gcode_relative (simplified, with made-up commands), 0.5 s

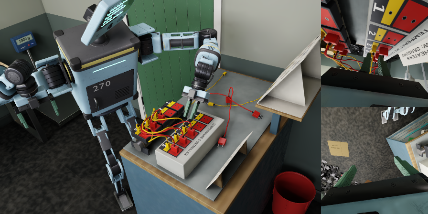R 321 -367 310, 0 0 -100, 0 100 0, 110. L 522 187 162, 25 -62 -74, 93 38 0, 21. Base. Camera 1303 -342 936, -71 36 -60, 52 85 -11

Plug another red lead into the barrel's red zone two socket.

T2 G91 G1 X-36.9 Y42.5 Z52.4 A17.0 B7.1 C22.1 S47.7
